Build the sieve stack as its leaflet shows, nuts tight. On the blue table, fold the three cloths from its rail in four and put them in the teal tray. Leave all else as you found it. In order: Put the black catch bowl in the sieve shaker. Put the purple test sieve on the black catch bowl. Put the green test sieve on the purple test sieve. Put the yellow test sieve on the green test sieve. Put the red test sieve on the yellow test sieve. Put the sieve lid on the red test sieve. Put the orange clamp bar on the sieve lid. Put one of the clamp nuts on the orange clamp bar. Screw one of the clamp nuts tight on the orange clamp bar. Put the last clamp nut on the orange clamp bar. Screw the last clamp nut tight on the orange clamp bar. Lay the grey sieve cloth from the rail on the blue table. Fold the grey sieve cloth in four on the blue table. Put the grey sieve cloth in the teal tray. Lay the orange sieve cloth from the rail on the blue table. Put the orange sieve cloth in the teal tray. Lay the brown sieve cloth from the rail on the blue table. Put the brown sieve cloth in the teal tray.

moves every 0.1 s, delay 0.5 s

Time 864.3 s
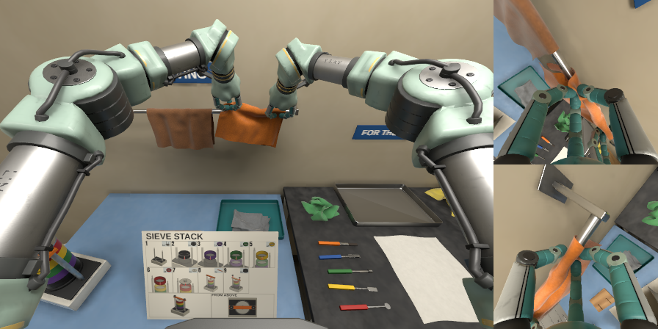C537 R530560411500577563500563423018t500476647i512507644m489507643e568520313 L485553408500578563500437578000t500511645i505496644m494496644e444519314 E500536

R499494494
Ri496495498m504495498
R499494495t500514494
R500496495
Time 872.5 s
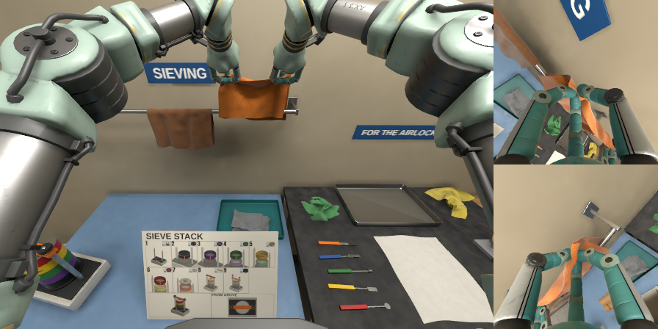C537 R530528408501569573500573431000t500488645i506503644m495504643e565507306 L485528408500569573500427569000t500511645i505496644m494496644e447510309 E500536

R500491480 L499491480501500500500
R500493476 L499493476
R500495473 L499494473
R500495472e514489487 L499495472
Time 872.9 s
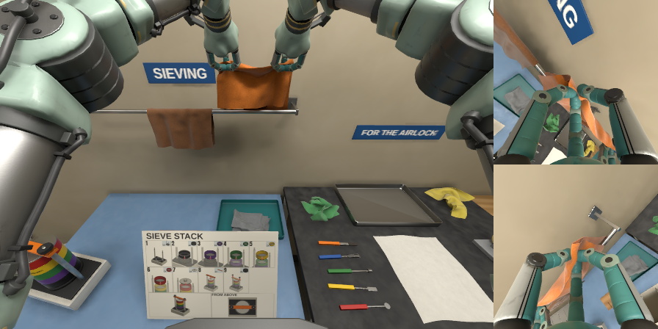C537 R530519404501567574500574433000t500488645i506503643m495504643e566502303 L485519405500568574500426568000t500511645i505496644m494496644e448505307 E500536

R500497472 L499497472
R500501473498500500500 L500502473498500500500
R499507473496500500500 L499507473496500500500
R499515475494500500500 L499515474494500500500
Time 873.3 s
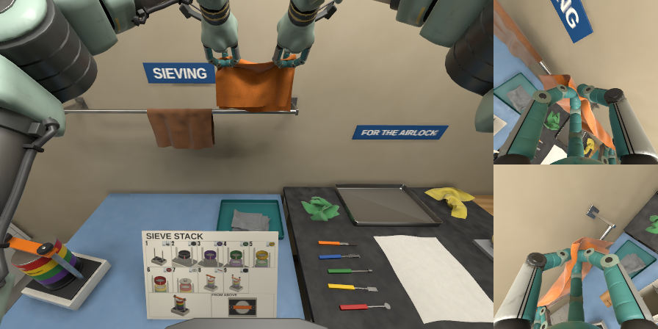C537 R530517397501567575500575433000t500488645i506503643m495504643e571498299 L485517398500567574500426567000t500511645i505496644m494496644e441501303 E500536

R500521476494500500500 L499520476493500500500
R500526479494500500500 L500526479493500500500
R500528483494500500500 L500528483494500500500
R500529487494500500500 L500530487495500500500
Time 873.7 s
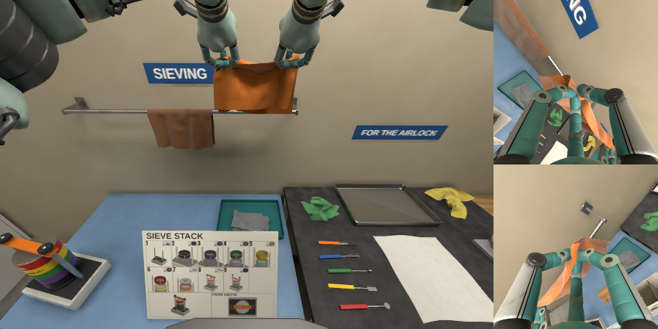C537 R530517388501568574500574432000t500488645i506503643m495504643e576495295 L485517389500568573500427568000t500511645i505496644m494496644e435498301 E500536

R500530492494500500500 L499530492495501500500
R500532494495500500500 L499532494495501500500
R500534496495500500500 L500534496495500500500
R500537496496500500500 L500537496495500500500
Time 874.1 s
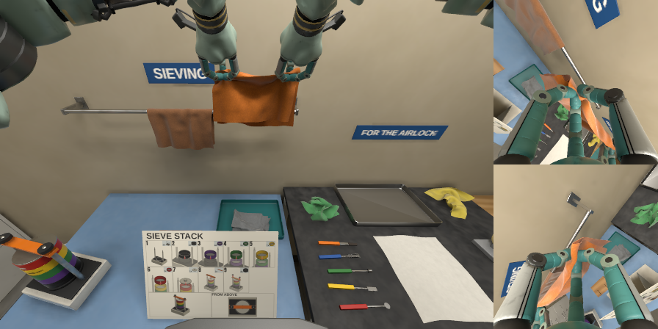C537 R530526381501572569500569428000t500488645i506503644m495504643e581495293 L485526382500573568500432573000t500511645i505496644m494496644e430499300 E500536

R500538497496500500500 L500538497496500500500
R500536497496500500500 L500536497496500500500
R500532497496500500500 L500532497497500500500
R500525498 L499525497497500500500
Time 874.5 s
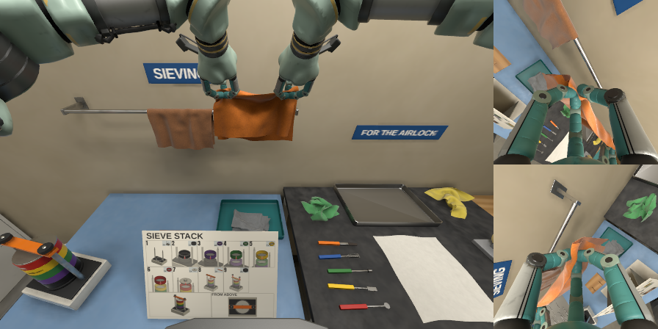C537 R530538379501577564500564423000t500488645i506503644m495504643e583499295 L485537379501577564501436577000t500511645i505496644m494496644e427503302 E500536

R500519498 L499519497
R499511498499500500500 L499510498
hold
hold
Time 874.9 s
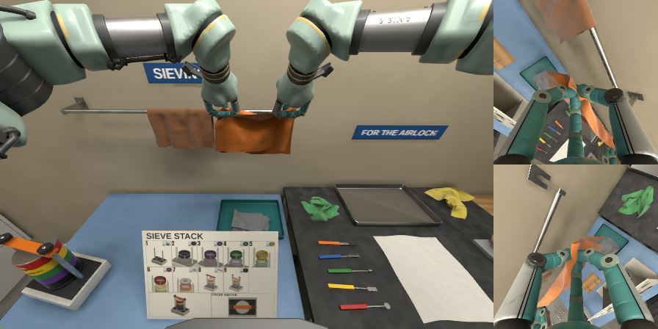C537 R530550378501580560500560420000t500488645i506503643m495504643e585503299 L485550379500580560500440580000t500511645i505496644m494496644e425508305 E500536

hold
hold
hold
R500498499 L500499499
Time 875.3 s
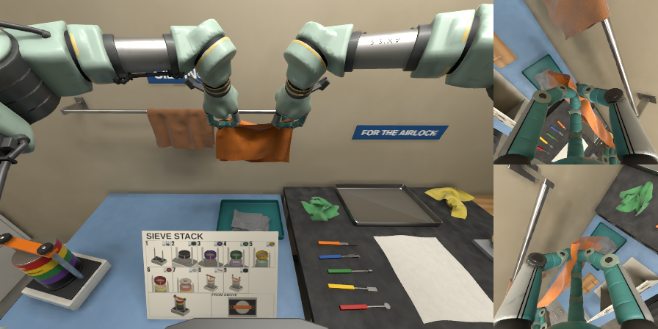C537 R530556378501581559500559419000t500488645i506503643m495504643e586506300 L485556378500581559501441581000t500511645i505496644m494496644e424511307 E500536

R500498500 L500499500
hold
R500499499
hold
hold
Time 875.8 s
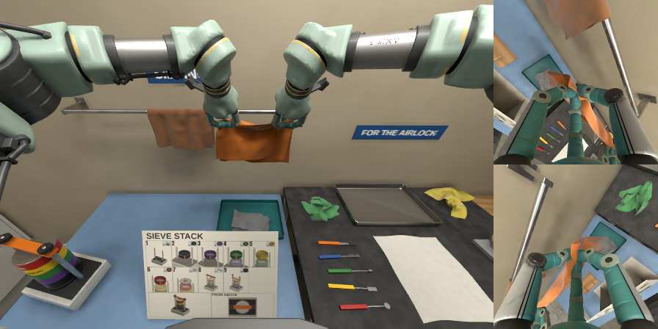C537 R530556378501581559500559419000t500488645i506503643m495504643e586506300 L485556379500581559501441581000t500511645i505496644m494496644e424511307 E500536

hold
hold
hold
hold
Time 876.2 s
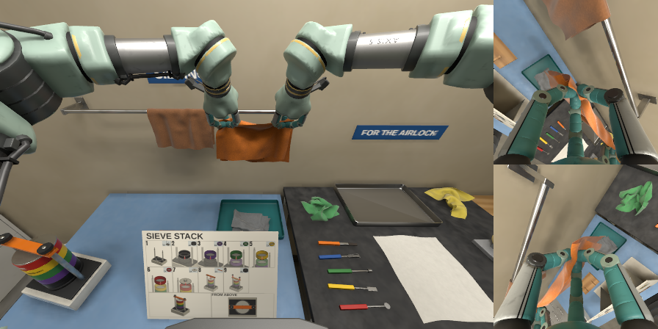C537 R530556379501581559500559419000t500488645i506503644m495504643e586506300 L485556379500581559501441581000t500511645i505496644m494496644e424511307 E500536

hold
B500501500
B500506500
B500512499
B500519499
L494499498 B500525500
B500531500
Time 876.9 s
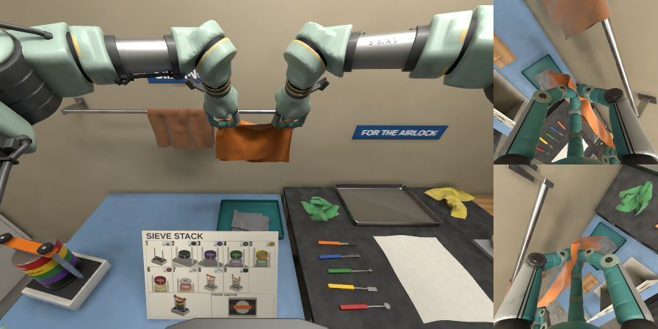C537 R530556379501581559500559419000t500488645i506503643m495504643e586506300 L485556379500581559501441581000t500511645i505496644m494496644e424511307 E500536

B499537499
B499542499
B499547499
B500551499
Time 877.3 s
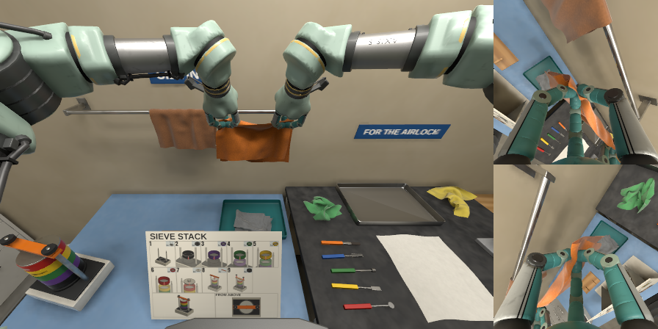C537 R530556379501581559500559419000t500488645i506503643m495504643e583506300 L484556379500581559501441581000t500511645i505496644m494496644e422511307 E500536

B500555499
B500559499
B499563498
B499566498
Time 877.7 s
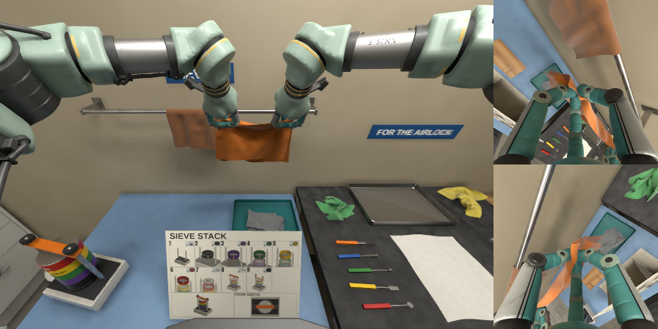C537 R530556379501581559500559419000t500488645i506503644m495504643e585506300 L484556379500581559501441581000t500511645i505496644m494496644e424511307 E500536

B499568499
B500570499
B500571498
B499572498
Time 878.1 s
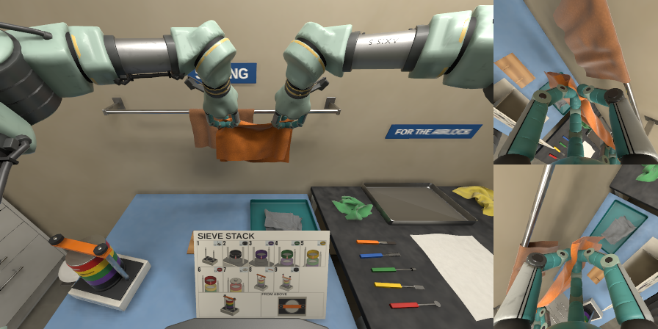C537 R530556379501581559500559419000t500488645i506503644m495504643e585506300 L484556379500581559501441581000t500511645i505496644m494496644e423511307 E500536

B499572499
B499572499
B500571499
B499569498
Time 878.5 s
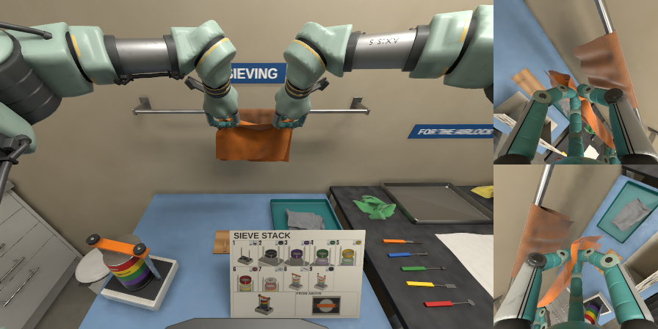C537 R530556379501581559500559419000t500488645i506503643m495504643e586506301 L485555379500581559501441581000t500511645i505496644m494496644e424511307 E500536

B499567498
B499565498
B500562499
B500559499
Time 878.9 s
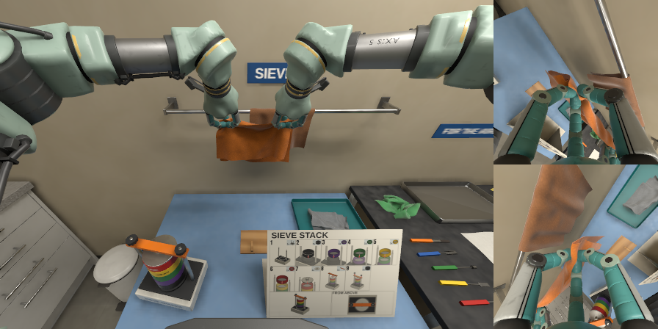C537 R530556379501581559500559419000t500488645i506503644m495504643e586506300 L485556379500581559501441581000t500511645i505496644m494496644e425511307 E500536

B500555499
B499551499
B499546499
B500541499
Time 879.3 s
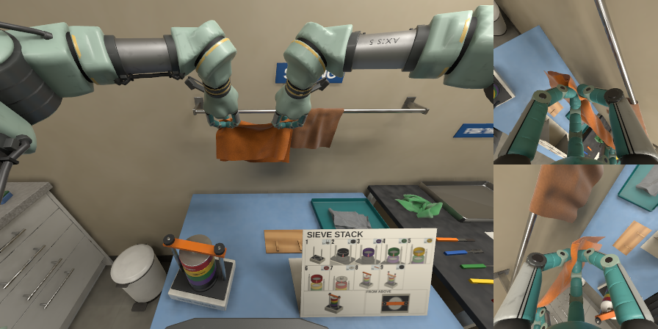C537 R530556379501581559500559419000t500488645i506503643m495504643e586506300 L485556379500581559501441581000t500511645i505496644m494496644e425511307 E500536

B500535499
B500530499
B500524500
B500518500
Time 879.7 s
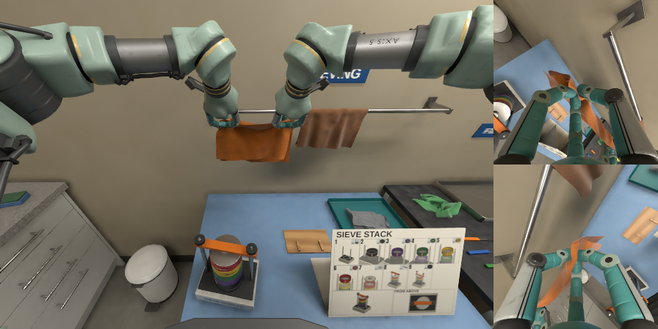C537 R530556379501581559500559419000t500488645i506503644m495504643e587506300 L485556379501581559501441581000t500511645i505496644m494496644e425511307 E500536

B499511500
B500506500
hold
hold
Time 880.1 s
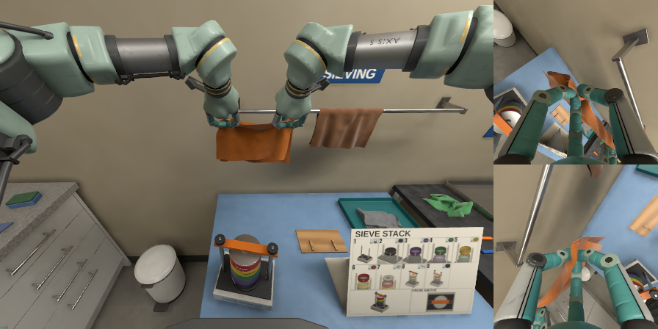C537 R531556379501581559500559419000t500488645i506503643m495504643e587506300 L485556379501581559501441581000t500511645i505496644m494496644e426511307 E500536

hold
hold
hold
hold
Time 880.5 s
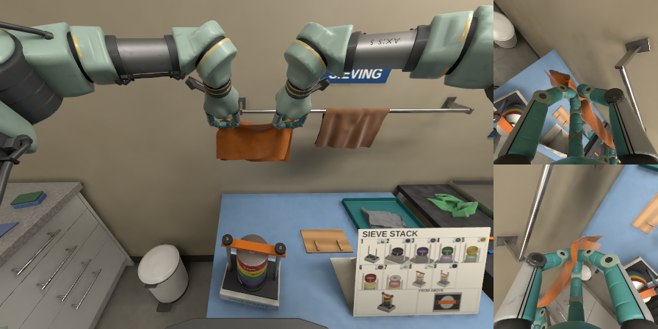C537 R531556379501581559500559419000t500488645i506503643m495504643e587506300 L485556379500581559501441581000t500511645i505496644m494496644e425511307 E500536

hold
hold
hold
hold
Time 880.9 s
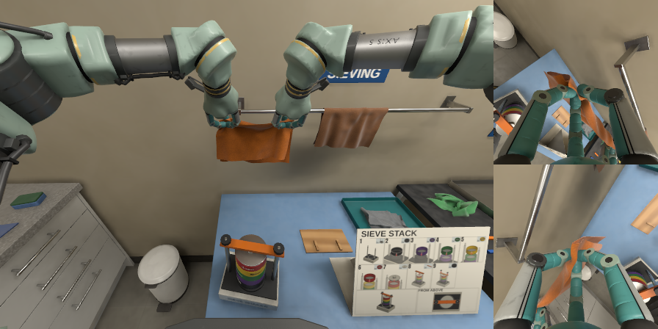C537 R530556379501581559500559419000t500488645i506503643m495504643e585506300 L485556379500581559501441581000t500511645i505496644m494496644e424511307 E500536

hold
hold
hold
hold
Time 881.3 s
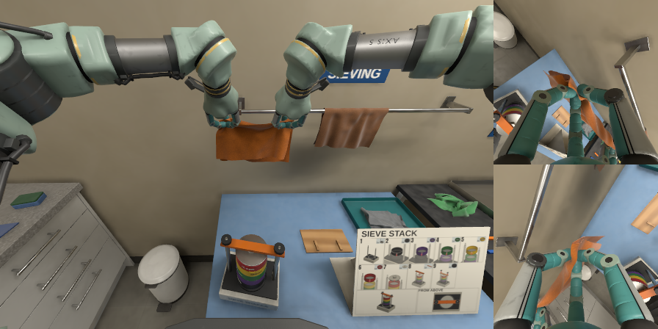C537 R530556379501581559500559419000t500488645i506503643m495504643e586506300 L485556379500581559501441581000t500511645i505496644m494496644e424511307 E500536

hold
R500500498 L500500498
R500503498e498507503 L500503498e502507502
R500509498e498513503 L499509498e502513502
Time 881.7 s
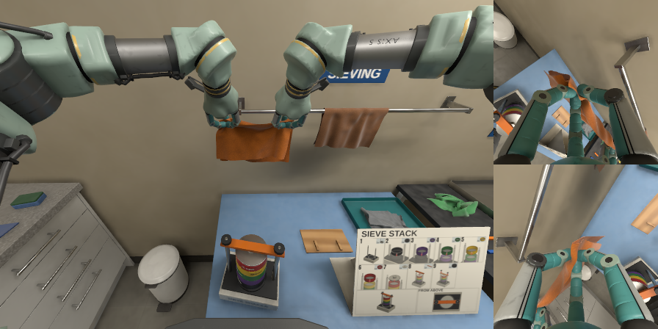C537 R530556379501581559500559419000t500488645i506503643m495504643e586506300 L485556379500581559501441581000t500511645i505496644m494496644e424511307 E500536

R500516499e498521502 L499517499e502521502
R500523499e498527503 L499523499e502527502
R500529499e498531503 L500529499e501531503
R500530498e498531503 L500529498e501531503
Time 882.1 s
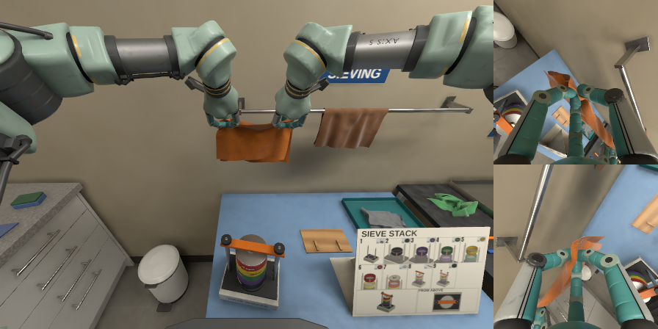C537 R530556379501581559500559419000t500488645i506503643m495504643e586506300 L485556379500581559501441581000t500511645i505496644m494496644e424511307 E500536

R500527498e498530503 L500527498e501530502
R500526498e498529503 L499526498e501529502
R499524498e498528502 L499524498e502528502
R499524499e498528502 L499525499e502528502
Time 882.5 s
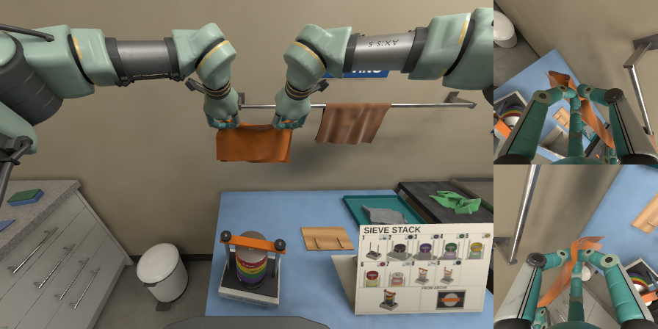C537 R530557379501581559500559419000t500488645i506503643m495504643e586507301 L485557379500581559501441581000t500511645i505496644m494496644e424512307 E500536

R499524499e498528502 L500524499e502528502
R500524499e498528502 L500524499e502528502
R500524498e498528502 L500524498e502528502
R500524498e498528502 L500525498e502528502
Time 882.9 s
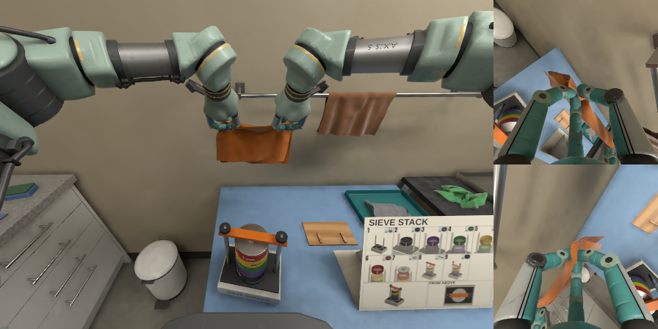C537 R530558379501581559500559419000t500488645i506503644m495504643e586507301 L485558379500581559501441581000t500511645i505496644m494496644e424512308 E500536

R500523498e498528502 L500524498e502527501
R500523499e498528502 L500523499e502528501
R500524499e498529502 L500524499e502528502
R500523499e498528502 L500522499e502528502
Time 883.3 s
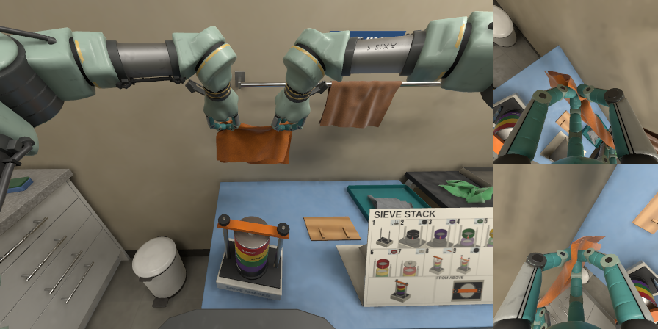C537 R530558379501581559500559419000t500488645i506503643m495504643e586507301 L485557379500581559501441581000t500511645i505496644m494496644e424512308 E500536

R499519498e497525501 L500518498e503525501
R499511498e497518501 L499511498e502518500
hold
hold
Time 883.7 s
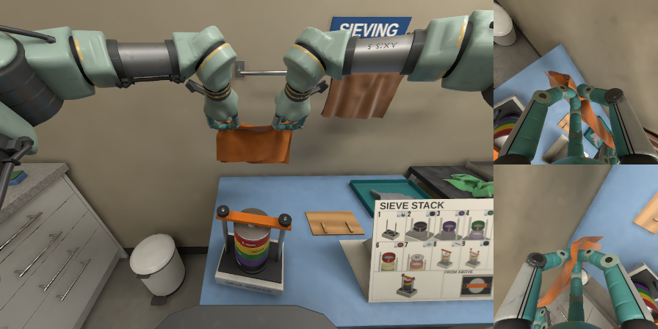C537 R530557379501581559500559419000t500488645i506503643m495504643e586507301 L485557379500581559501441581000t500511645i505496644m494496644e424512308 E500536

hold
L500500499
R500501499
hold
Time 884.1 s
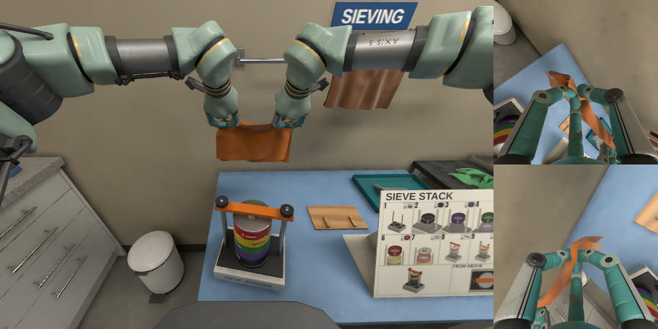C537 R530555379501581559500559419000t500488645i506503643m495504643e585506300 L485555379500581559501441581000t500511645i505496644m494496644e424511307 E500536

R499500498500501501500 L499500499500501500500
R497500497499502502500 L497500501500502501500
R494500496497504504500 L494501503500505501500
R491501495495506506500 L491502506500507502500
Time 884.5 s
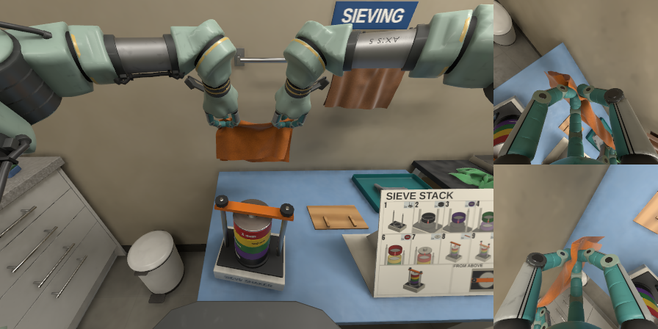C537 R530556379501581559500559419000t500488645i506503644m495504643e585506301 L485555379500581559501441581000t500511645i505496644m494496644e424511307 E500536

R488503493494508508500 L488503508500509503500
R484504491492510510500 L485504510500511504500
R482505490491511511500 L484505512500513504500
R480506489491512511500 L483506513500514504500
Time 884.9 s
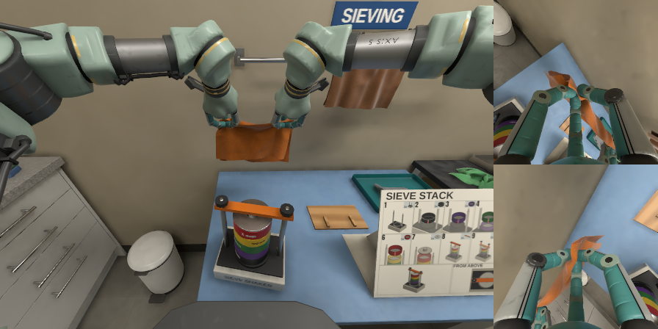C537 R529556378500582558497558418000t500488645i506503644m495504643e585506301 L484556380501581559503441581000t500511645i505496644m494496644e424511307 E500536

R479507489490512511500 L484507513500514504500
R478507489490513511500 L484507512500514504500
R478507489490513510500 L485508512501515504500
R477509489490513510500 L486508511501515504500
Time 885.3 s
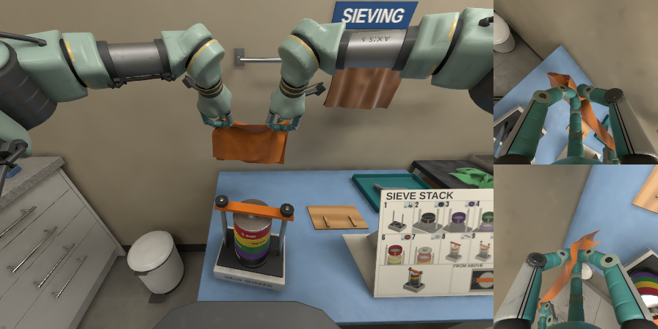C537 R524558376497586550482549415000t500488645i506503643m495504643e582507303 L479557383505581558516442580000t500511645i505496644m494496644e420514308 E500536

R477509489490513509500 L486509511501515504500
R476510489490514509500 L487509510501514504500
R476510489489514509500 L487509511502514504500
R475510489489514509500 L488510510502515504500
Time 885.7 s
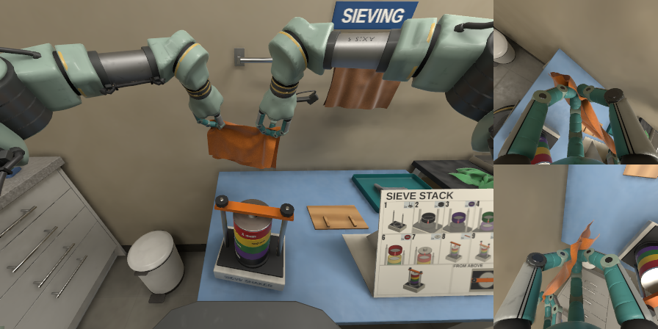C537 R517561372493591541463535414000t500488645i506503643m495504643e578509306 L474560388511582556532443576000t500511645i505496644m494496644e415518308 E500536

R475511490489514508500 L489510510502515504500
R473511490489515508500 L489510509502515504500
R472512489489516508500 L489511509502515504500
R472513489488516508500 L489512508503516504500
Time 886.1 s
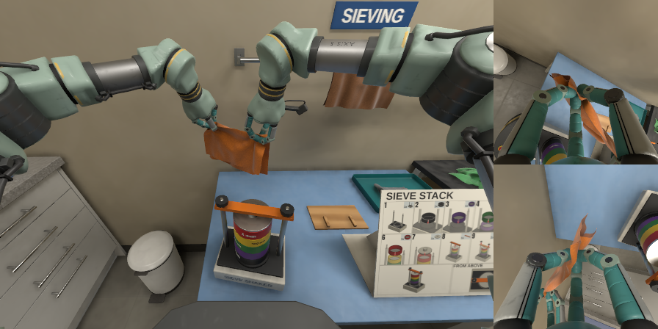C537 R509564369488594531446520418000t500488645i506503643m495504643e573512309 L470564392517582555548445568000t500511645i505496644m494496644e412523309 E500536

R471514489488516507500 L490513507503516503500
R470515490487516507500 L491513507504517503500
R469515490488516506500 L491515506503516503500
R469517490487516506500 L491515505504516504500
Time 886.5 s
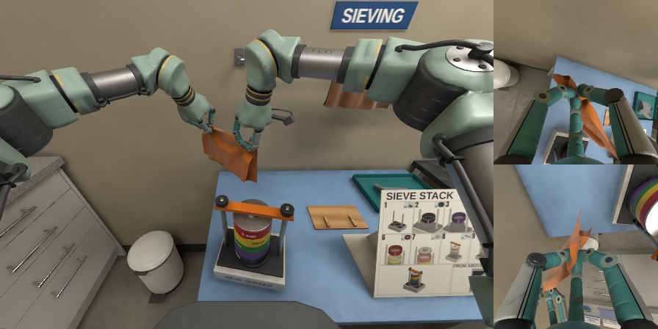C537 R499569365484597520431503428000t500488645i506503643m495504643e566516312 L466568396523582553562446557000t500511645i505496644m494496644e409527309 E500536

R469517490488515505500 L492516504504516504500
R470518491488515504500 L493516503504516503500
R471518492489515503500 L493517503504515503500
R472519493490514503500 L493518502504513503500
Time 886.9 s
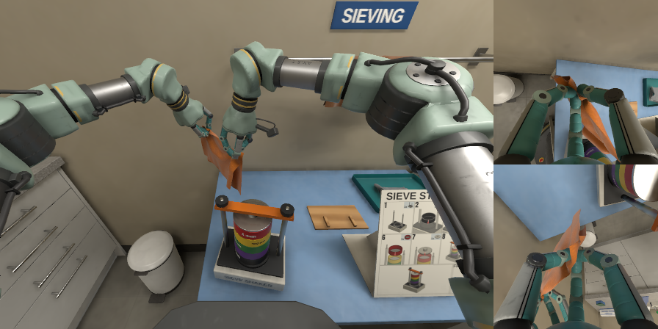C537 R489574362478597509419487443000t500488645i506503643m495504643e559521315 L463573399530581551574447541000t500511645i505496644m494496644e407532310 E500536

R474520494491513502500 L494518501504512503500
R475520495492512501500 L495519500504511503500
R477521496493512501500 L496520500503511503500
R477522496494511501500 L495521500503510503500
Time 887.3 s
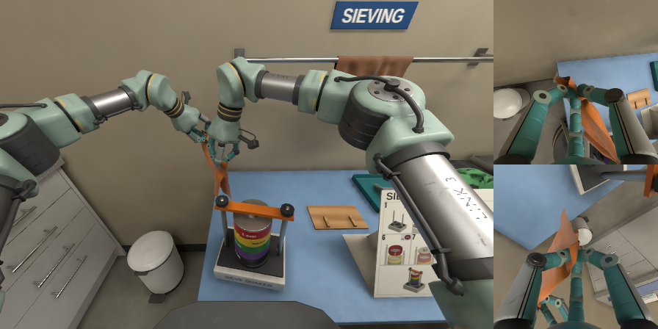C537 R478581359474597499411476462000t500488645i506503643m495504643e550527317 L460579401536580548582449524000t500511645i505496644m494496644e405538310 E500536

R479523497494510501500 L495522499503510503500
R480524497494510500500 L496523499503509503500
R482524497495509500500 L496523498503509503500
R484522497496508500500 L497521499503507503500
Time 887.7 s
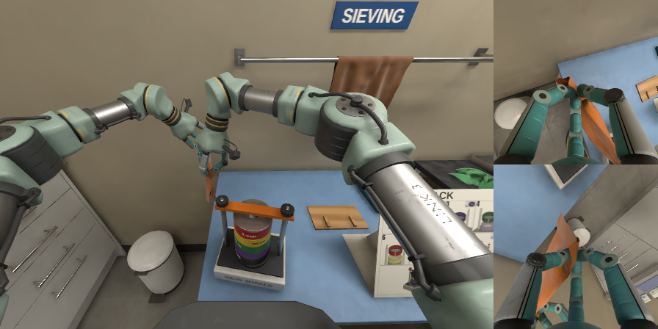C537 R469588357472596493407472479001t500488645i506503644m495504643e541533318 L458586401540579546587451510000t500511645i505496644m494496644e404543311 E500536

R488518497498506500500 L497517498502506502500
R492513498498504500500 L499513498501504501500
R495508498499503500500 L500508498501503501500
R498504498
